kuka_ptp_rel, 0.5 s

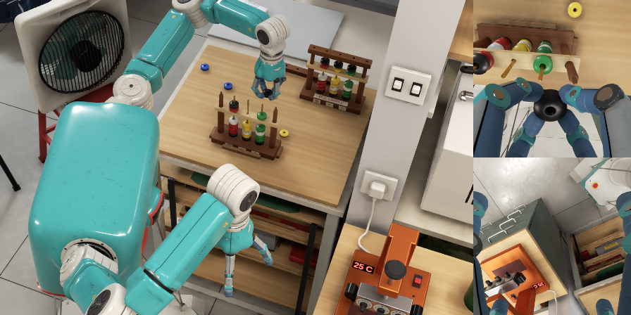R joints 147 78 -95 93 135 -115 -40, 349 -296 1198, 0 0 -100, 0 100 0, 126, tips 0 -73 123, 72 0 123, 0 72 123, -72 0 123. L joints 94 89 -64 108 -69 102 76, 413 371 999, 0 0 -100, 85 53 0, 22, tips 0 17 123, 19 0 123, 0 -19 123, -16 0 123. Torso joints 314. Base. Camera 372 -1029 2349, -2 65 -76, 100 6 3

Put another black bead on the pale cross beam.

R: PTP_REL {A1 0.01, A2 0.08, A3 0.01, A4 0.11, A5 0.01, A6 0.01, A7 0.04}
L: PTP_REL {A1 -1.20, A2 2.50, A3 0.70, A4 2.62, A5 0.74, A6 -0.95, A7 -4.37}
L: GRIP(7.6)
